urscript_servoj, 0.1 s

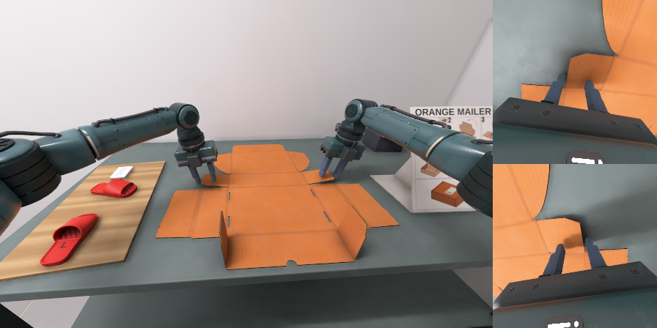R joints 96 29 -90 45 100 -90 11, 634 -262 30, 5 16 -98, 11 -98 -16, 40. L joints 97 26 -93 66 99 -84 44, 599 140 28, 9 -14 -99, 7 -99 15, 40. Torso joints 244. Base. Head 1 30. Camera 121 2 357, 87 2 -50, 2 -100 0
servoj([1.6702, 0.5042, -1.5730, 0.7901, 1.7431, -1.5648, 0.1924]) # right
rq_move(163) # right
servoj([1.6991, 0.4508, -1.6197, 1.1452, 1.7236, -1.4589, 0.7701]) # left
rq_move(162) # left
set_torso([0.244])
set_base([0.000, 0.000, 0.0000])
set_head([0.0195, 0.5193])

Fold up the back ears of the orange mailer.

servoj([1.6283, 0.5648, -1.5288, 0.8482, 1.7648, -1.4780, 0.1755]) # right
servoj([1.6620, 0.5160, -1.5958, 1.2205, 1.6990, -1.3535, 0.7653]) # left
set_base([0.000, 0.000, -0.0001])
